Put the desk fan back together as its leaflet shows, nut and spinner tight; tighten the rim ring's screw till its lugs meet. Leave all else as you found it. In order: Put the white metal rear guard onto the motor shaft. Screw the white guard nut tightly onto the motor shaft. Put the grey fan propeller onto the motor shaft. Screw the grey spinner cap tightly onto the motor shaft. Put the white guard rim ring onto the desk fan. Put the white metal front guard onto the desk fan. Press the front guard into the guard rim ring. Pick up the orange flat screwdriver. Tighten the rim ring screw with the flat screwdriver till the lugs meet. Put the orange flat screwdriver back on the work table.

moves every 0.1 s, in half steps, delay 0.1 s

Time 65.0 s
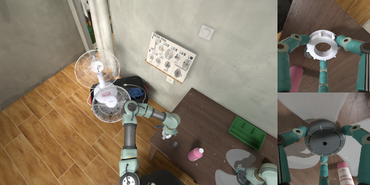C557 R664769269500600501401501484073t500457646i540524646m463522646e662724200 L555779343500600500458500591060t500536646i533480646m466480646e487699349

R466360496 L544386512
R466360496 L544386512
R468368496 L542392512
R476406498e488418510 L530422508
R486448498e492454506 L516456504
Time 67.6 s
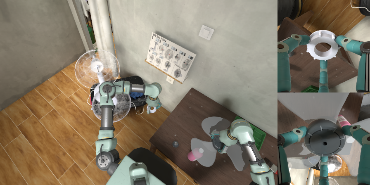C557 R620738317500600500404500471073t500457646i540524646m463522646e633700250 L519754383500600500447500585060t500536646i533480646m466480646e449686372

R496494498500500498500 L496496498 B510568554
B510570555
B511569555
B511567553
B510564550
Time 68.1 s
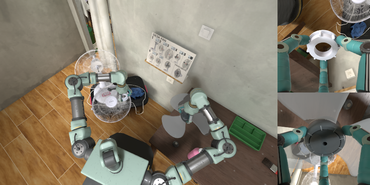C557 R571738367501600500413501451073t500457646i540524646m463522646e595699309 L458754409500600500430500571060t500536646i533480646m466480646e387685385

Lt500467486i458524475m542525475 B509559547
B508552542
B508545536
R504498496 B507537529
B505528523
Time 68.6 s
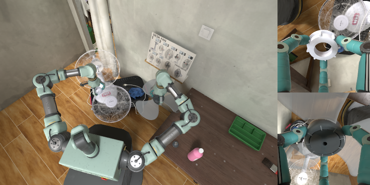C557 R529737396501600500421501438073t500457646i540524646m463522646e564699340 L411754420501600500420500560060t500536646i533480646m466480646e348685385

B503519515
B502509507
B504502503
B511498504
Rt500534488i454476478 B521498507
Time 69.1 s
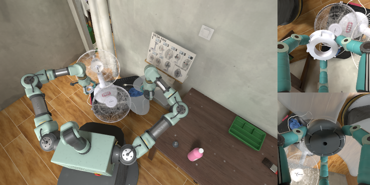C557 R519737402501600501424501435073t500457646i540524646m463522646e558700348 L400753421500600500417500556060t500536646i533480646m466480646e341685386

B530498511
B537498514
B544498517
B549498519
B551498520
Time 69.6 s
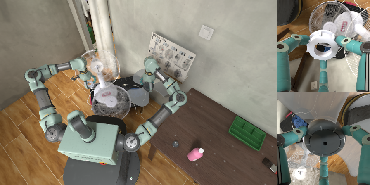C557 R517738425500600501427501431073t500457646i540524646m463522646e558700376 L398754439500600500415500552060t500536646i533480646m466480646e340686401

B551498520
B551498519
B548498518
B543498517
B537498515
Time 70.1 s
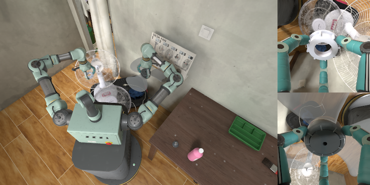C557 R512738457500600500432501426073t500457646i540524646m463522646e557699409 L393754462500600500411500546060t500536646i533480646m466480646e337685419

B530499512
B521499508
B511499504
Rm545476476
hold
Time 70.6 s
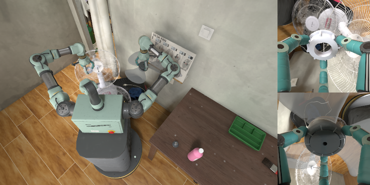C557 R509738471500600500435501424073t500457646i540524646m463522646e556699422 L389754472500600500410500543060t500536646i533480646m466480646e336685426

hold
hold
hold
hold
hold
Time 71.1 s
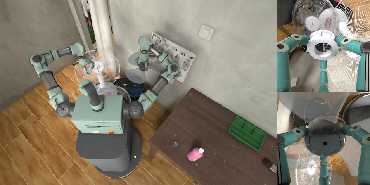C557 R509738471500600501435501424073t500457646i540524646m463522646e556700422 L390754472500600500410500543060t500536646i533480646m466480646e336686426

hold
hold
hold
hold
L512512502522480492500
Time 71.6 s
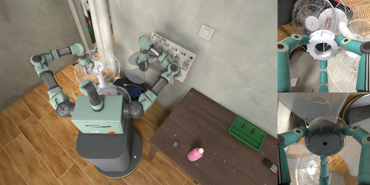C557 R510738471500600501435501424073t500457646i540524646m463522646e556700422 L390754472500600500410500543060t500536646i533480646m466480646e336685426

L526524506544460486500
L536534508560446480500
L540536508566442476500
L542538508566442474500
L544540508564442474500e510548526
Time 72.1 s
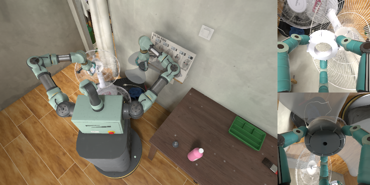C557 R509738470500600501435501424073t500457646i540524646m463522646e556700422 L396760475505592538400501510060t500536646i533480646m466480646e331689424

L546540510564442474500e530576548
L546538510564442474500e550590562
L546536512566442474500e582590574
L546536512566442474500
L546536512566442474500
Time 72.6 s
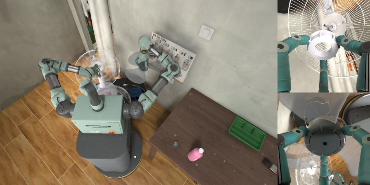C557 R509738471500600501435501424073t500457646i540524646m463522646e556699422 L404769479494566575406521473060t500536646i533480646m467480646e343704436

L546536512564444476500
L542536514562446478500
L538538518558450480500
L532544524554456482500e610598520
L516554534538470486500e560604500
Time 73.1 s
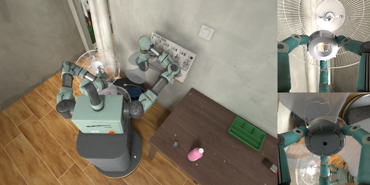C557 R510738471500600501435501424073t500457646i540524646m463522646e556699422 L412777483469534589425549455060t500536646i533480646m467480646e370724446

L498566546e520582492
L486556542508496496500e498548492
L486534526
L494512510
L498500500
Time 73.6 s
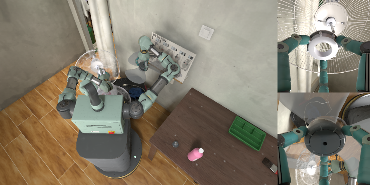C557 R509738471500600501435501424073t500457646i540524646m463522646e556700422 L411787491464526590430556456060t500536646i533480646m467480646e372735445

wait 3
Rm545477476
L496496496
hold
L496496496
hold
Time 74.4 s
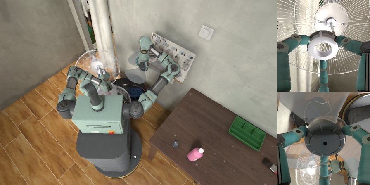C557 R510738471500600501435501424073t500457646i540524646m463523646e556700422 L411787491465527590430556456060t500536646i533480646m467480646e372735445

L498498496
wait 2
L488504498500498500500
L476510500
L466516502498498502500
L464518504
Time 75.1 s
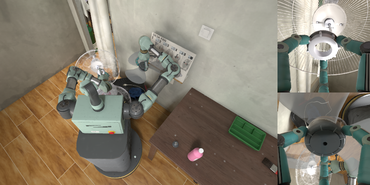C557 R510738471500600501435501424073t500457646i540524646m463523646e556700422 L408788491464527589430555455060t500536646i533480646m467480646e370735445

L466516512
L468516524
L470516536
L472516546e490498498
L474516552e486510494
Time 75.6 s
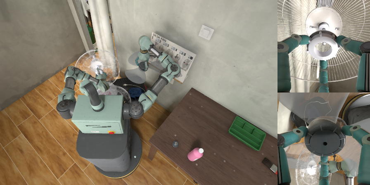C557 R510738471500600501435501424073t500457646i540524646m463523646e556700422 L402793497463527589430555455060t500536646i533480646m467480646e367734445

L474516554e484518492
L474516552500500500500e484518492
L474516552e486520492
L474516552
L476514550
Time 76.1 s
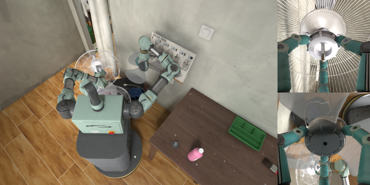C557 R510738471500600501435501424073t500457646i540524646m463523646e556700422 L397797508463527589430555454060t500536646i533480646m467480646e364738443

L482508536
hold
hold
hold
hold
L498498500t500467487m542526474
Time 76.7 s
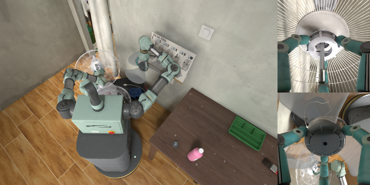C557 R510738471500600501435501424073t500457646i540524646m463523646e556700422 L394798513463527589430555455060t500536646i533480646m467480646e364738443

L498498502500500502500
L498498506e502510498
L496498508e498516496
L494500510e498516496
L492502510
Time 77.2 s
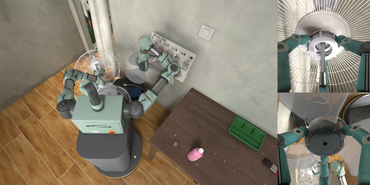C557 R510738471500600501435501424073t500457646i540524646m463523646e556700422 L394798515463527589429554454060t500537646i533480646m466480646e364739442

L494502508
L500496496
L502494492
hold
hold
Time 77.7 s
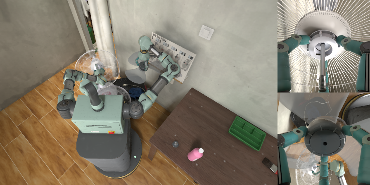C557 R510738471500600501435501424073t500457646i540524646m463523646e556700422 L394798515463527589429554454060t500537646i533480646m466481646e363740442

hold
Ri453477477
hold
L502498498
L502500498
L500500500
L498500504
L496500506
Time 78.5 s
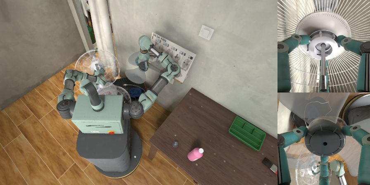C557 R510738471500600501435501424073t500457646i540525646m463523646e556700422 L394799516463527589429554454060t500537646i533480646m466481646e364740442

L494500508
L494500506
L496500504
L496500504
L496500504
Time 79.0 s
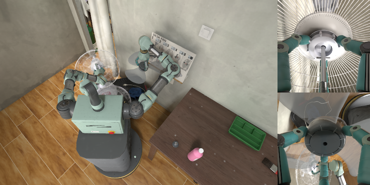C557 R510738471500600501435501424073t500457646i540525646m463523646e556700422 L393799517463527589429554454060t500537646i533480646m466481646e364740442

L496500504
hold
L498496498
hold
hold
hold
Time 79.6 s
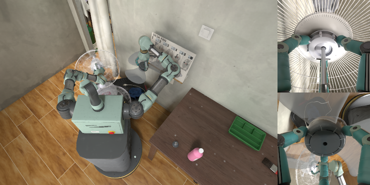C557 R510738471500600501435501424073t500457646i540525646m463523646e556700422 L393800518463528589429554454060t500537646i533480645m466481646e364740442

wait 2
L498496498486512540500e510494504
L498496498472526578500e508494504
L498496498458536608500e504496502
L498496498454538618500e500500500
L500496498454538622500i459525476m543524473e498500498
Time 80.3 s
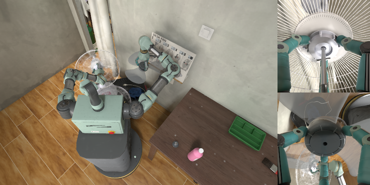C557 R510738471500600501435501424073t500457646i540525646m463523646e556700422 L393799518464528589409512460060t500537646i532480645m466481646e364739443

L500496500454540622500e502504500
L500496500452540622500e500498500
L500498500452540620500e500498500
L502498498452540620500e500500500
L502498498452540622500e504494502
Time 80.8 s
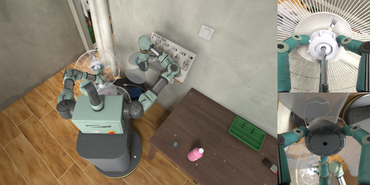C557 R510738471500600501435501424073t500457646i540525646m463523646e556700422 L393799518465529589430428496060t500537646i533481645m466481646e363738443

L502500498450540622500e506494502
L502500498450540622500e506496502
L502500498450540620500e504500500
L502500498450540620500e508500502
L500500498450540620500e508498502
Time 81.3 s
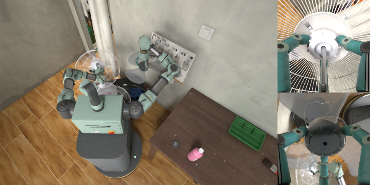C557 R510738471500600501435501424073t500457646i540525646m463523646e556700422 L393799518465530589513408536060t500537646i534481646m467481646e364737443

L500502498450540622500e510500502
L500502498448538622500e510498502
L500502498448538622500e512502502
L498502496448538620500e510506502
L498502496450538620500e512504502
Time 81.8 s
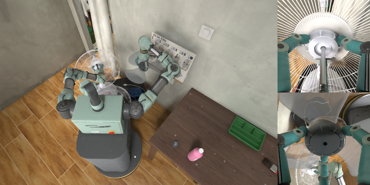C557 R510738471500600501435501424073t500457646i540525646m463523646e556700422 L394799518463531588584469546060t500537646i534481646m467480646e365737443

L498502496450538620500t500466486i457523475m541525474e516500504
L498502496450538622500
L496502496450538622500
L496500496452534616500
L496500496466524584500
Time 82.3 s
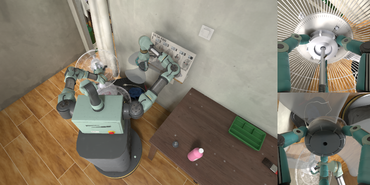C557 R510738471500600501435501424073t500457646i540525646m463523646e556700422 L394800518462529588580558515060t500537646i534481646m467480646e370733445

hold
hold
hold
Rt500533489i454476477m545478475 L496500496500498502500
Li457523475m540526474
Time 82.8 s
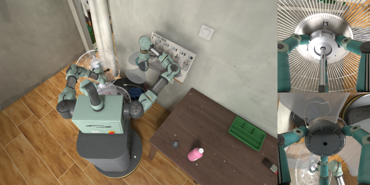C557 R510738471500600501435501424073t500457646i540525646m463523646e556700422 L394800518462529588562579500060t500537646i534480646m467480646e372731446

hold
hold
L498498498502500500500
hold
hold
hold
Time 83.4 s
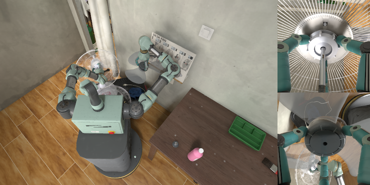C557 R510738471500600501435501424073t500457646i540524646m463523646e556700422 L394800518463529588561579500060t500537646i533480646m467480646e372730446

L498498498502500500500
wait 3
L498498498500500500500t500476492i467517485m531520485
Lt500493499i490505498m510506498
Lt500501500i501500500m499500500
Lt500502500i502499500m499499500
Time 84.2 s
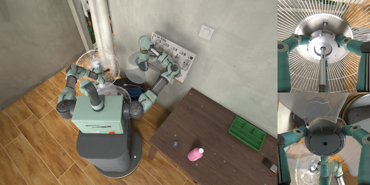C557 R510738471500600501435501424073t500457646i540524646m463523646e556700422 L394800518463530588561579499063t500538646i535479646m466479646e372730446

Lt500503500i502499500m498499500
Lt500505500i503499500m497499500
Lt500508500i506497500m493497500
L500496498m495497500
Li503498500
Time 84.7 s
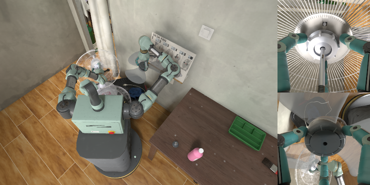C557 R510738471500600501435501424073t500457646i540524646m463523646e556700422 L394800518463529588561579499077t500546646i541476646m460477646e372730446

hold
L498496498504494492500
L498498496516482458500
L496500496530470422500m499500501e464548484
L494498496540464396500e446564476
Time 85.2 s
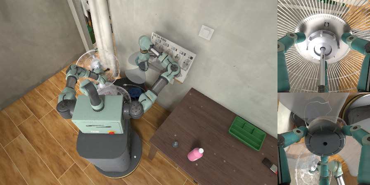C557 R510738471500600501435501424073t500457646i540524646m463523646e556700422 L394800518462530587574566510080t500547646i541476646m459476646e370733445

L494498496546462388500
L494496498548462386500
L498496498548462384500
L498496498548462384500
L498496498548460384500
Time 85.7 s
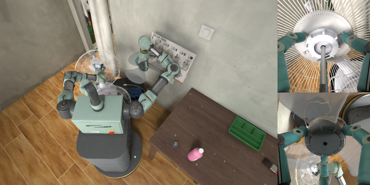C557 R510738471500600501435501424073t500457646i540524646m463523646e556700422 L393800518463532587589484543080t500547646i541476646m458476647e360746439

L498496498548460384500
L498496498548460384500e486554472
L498498498548462384500
L498498498550462386500
L498498498550462386500
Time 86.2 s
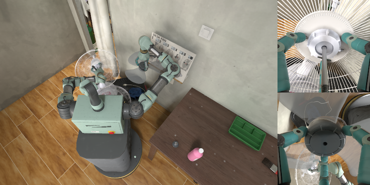C557 R510738471500600501435501424073t500457646i540524646m463523646e556700422 L393800518465532588530415543080t500547646i541476646m458476647e356758433

L498496496548460384500
L498496498548462384500e506554468
L498498496548462384500
L500498498548462384500
L500498498548460384500
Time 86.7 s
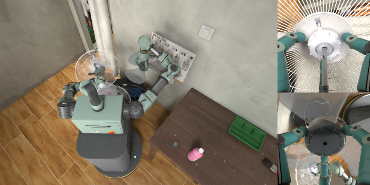C557 R510738471500600501435501424073t500457646i540524646m463523646e556700422 L393800518466530589446416508080t500547646i541476646m458476647e357770425

L500498498548460384500e524552466
L498498498548460386500
L498498498548462386500
L498498498546464394500
L498496496532474424500
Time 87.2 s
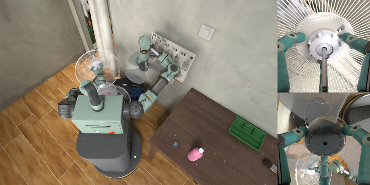C557 R510738471500600501435501424073t500457646i540524646m463523646e556700422 L393800518465528589406486468080t500547646i541476646m458476647e362781418

hold
hold
hold
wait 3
L500498500
hold
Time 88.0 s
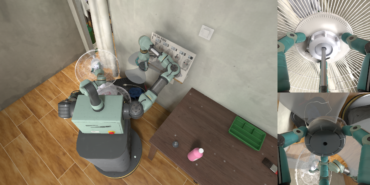C557 R510738471500600501435501424073t500457646i540524646m463523646e556700422 L393800518464528589408505461080t500547646i541476646m458476647e364783416

hold
hold
L500496498t500499501i499501501
Lt500495501i496503501m504503500
Ri454477478m545477475 Lt500495500i496503500
Lt500495500i496503500m504503500
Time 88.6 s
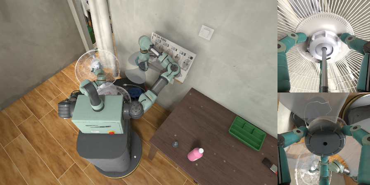C557 R510738471500600501435501424073t500457646i540524646m463523646e556700422 L394800518464528589408505461073t500544647i539478647m461478647e364783416

Lt500495500i495503500m505502500
Lt500495500i495502500m505502500
Lt500499500i495502500m505502500
Lt500499500i499500500m501501500
Lt500484496i481511494m519511494
Lt500470489i466520483m534520484
Lt500463483i457525473m544525474
L500496498492508522500t500464484e490484514
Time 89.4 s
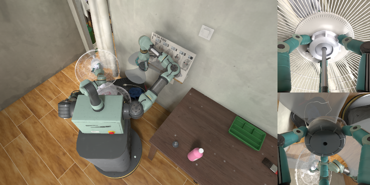C557 R510738471500600501435501424073t500457646i540525646m463523646e556700422 L393800518464528589408505461062t500538646i532481646m465480646e364783416

L500496498476520558500i459525475
L500496498464532592500
L500496498456536610500m542525475
L500498498454538614500e476444540
L500498498452538616500
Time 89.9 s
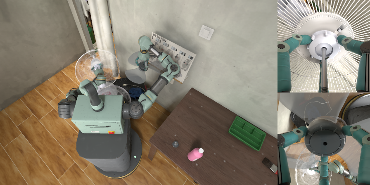C557 R509738471500600501435501424073t500457646i540525646m463523646e556700422 L393800519465528589414453481060t500538646i533481646m466480646e359776422

L500498498452540616500
L502498498452540618500
L502498498452540618500
Rt500532490i453477477 L502498498452538618500e502438542
L502498498452538616500
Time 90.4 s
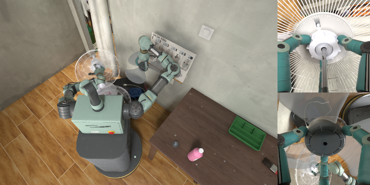C557 R509738471500600501435501424073t500457646i540525646m463523646e556700422 L393799519466530589470407520060t500538646i533482646m467480646e356766428

L502500498452538616500
L502500498450540616500
L502500496450540618500
L502500496452540618500i457523474m540526476
L502500496452538616500e530442534
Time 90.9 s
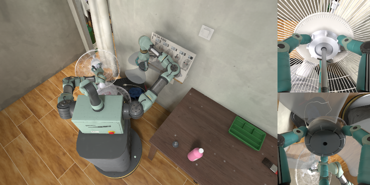C557 R510738471500600501435501424073t500457646i540525646m463523646e556700422 L393799519464532588560436548060t500538646i533482646m467480646e358752436

L502500496452538616500
L502500496452538616500
L500502496452540616500
L500500496452540616500
L500500496452538618500
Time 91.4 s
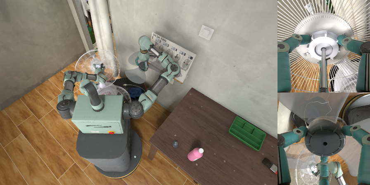C557 R510738471500600501435501424073t500457646i540525646m463523646e556700422 L393799519462531587592519533060t500538646i533481646m467480646e364740442

L500500496452538618500
L500500496462530594500
L498500496476518558500
hold
hold
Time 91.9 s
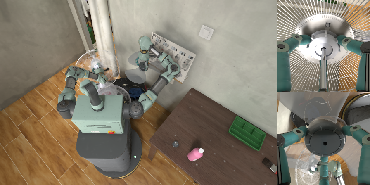C557 R510738471500600501435501424073t500457646i540525646m463523646e556700422 L394800519461530587563578502060t500537646i533481646m467480646e370733445

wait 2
Lt500475491i468518485m530520486
Lt500492498i490506498m510507498
Lt500501500i501500500m499500500
Lt500502500i501499500m498499500
Lt500503500i502499500m497499500
Lt500504500i503498500m497498500
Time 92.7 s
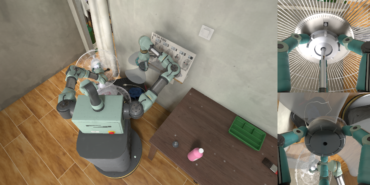C557 R510738471500600501435501424073t500457646i540525646m463523646e556700422 L393800519461530587561579501066t500540646i536480647m465478646e370733445

Lt500507500i506496500m494497500
Li506496499
Li503498500m495498501
Lm498500500
L500496498504498490500
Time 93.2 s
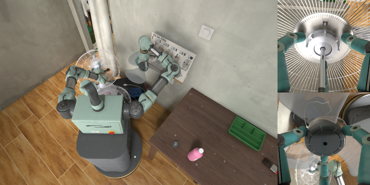C557 R510738471500600501435501424073t500457646i540525646m463523646e556700422 L393800519461530587561579501080t500547646i542476646m458475647e370734445

L500496498518486458500t500501501
L500496498532474420500
L498496498544466394500
L496498498548462384500e464546480
L496498498550460380500
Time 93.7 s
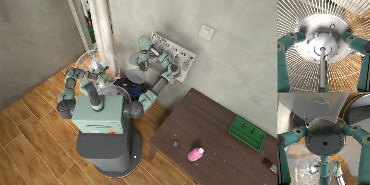C557 R510738471500600501435501424073t500457646i540525646m463523646e556700422 L394800519462531587587544523080t500548647i542476647m458476646e365740443

L498496498550460380500
L498496496550460380500
L496496498550460380500
L498498498550460380500
L498498498550460380500e486556470
